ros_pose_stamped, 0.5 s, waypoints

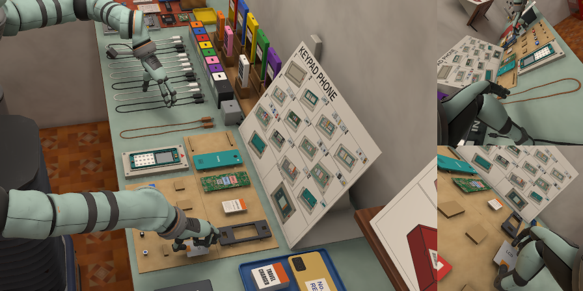R 549 -447 19, 1 5 -100, 100 -3 1, 26, tips 14 12 91, 13 66 91, 5 36 54. L 546 35 72, 0 0 -100, -57 82 0, 81, tips 13 10 103, 18 -89 104, 3 -90 105. Base. Camera 396 -1106 922, 21 71 -67, 97 -25 4
right_pose: {position: {x: 0.5487, y: -0.4467, z: 0.0188}, orientation: {x: -0.716, y: -0.698, z: -0.020, w: 0.012}}
right_gripper: {position: 0.0264}
right_thumb: {thumb_x: 0.0135, thumb_y: 0.0121, thumb_z: 0.0910}
right_index: {index_x: 0.0135, index_y: 0.0657, index_z: 0.0913}
right_middle: {middle_x: 0.0054, middle_y: 0.0364, middle_z: 0.0543}
left_pose: {position: {x: 0.5458, y: 0.0350, z: 0.0719}, orientation: {x: -0.298, y: 0.955, z: 0.001, w: 0.001}}
left_gripper: {position: 0.0806}
left_thumb: {thumb_x: 0.0127, thumb_y: 0.0103, thumb_z: 0.1033}
left_index: {index_x: 0.0178, index_y: -0.0890, index_z: 0.1043}
left_middle: {middle_x: 0.0035, middle_y: -0.0895, middle_z: 0.1052}
base: {forward: 0.0000, left: 0.0000, turn_left: 0.000}

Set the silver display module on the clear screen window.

right_pose: {position: {x: 0.5446, y: -0.3746, z: 0.0433}, orientation: {x: -0.716, y: -0.698, z: -0.020, w: 0.012}}
right_gripper: {position: 0.0114}
right_thumb: {thumb_x: 0.0136, thumb_y: 0.0161, thumb_z: 0.0901}
right_index: {index_x: 0.0141, index_y: 0.0613, index_z: 0.0904}
right_middle: {middle_x: 0.0054, middle_y: 0.0374, middle_z: 0.0533}
left_pose: {position: {x: 0.5456, y: 0.0350, z: 0.0720}, orientation: {x: -0.298, y: 0.955, z: 0.000, w: 0.000}}
base: {forward: 0.0000, left: -0.0001, turn_left: 0.000}
